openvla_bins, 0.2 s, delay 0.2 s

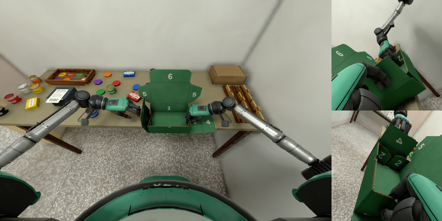R 126 66 613, -28 61 74, -94 -34 -8, 0, tips 13 41 122, 17 52 125, 7 45 62, -10 43 56, -22 42 51. L -163 26 568, 46 46 76, -88 29 37, 49, tips 15 -15 125, 23 -79 125, 6 -79 125, -10 -40 66, -21 -40 60. Base. Head 0 49. Camera 1345, 0 -60 -80

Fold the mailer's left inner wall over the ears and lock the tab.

128 128 128 128 128 128 1 128 128 128 128 128 128 128 128 128 128 128 128 128 128 128 145 127 133 140 124 125 132 128 128 128 128 128 128 128 128 128 128 128 128 128 128 128 128 128 128 128 128
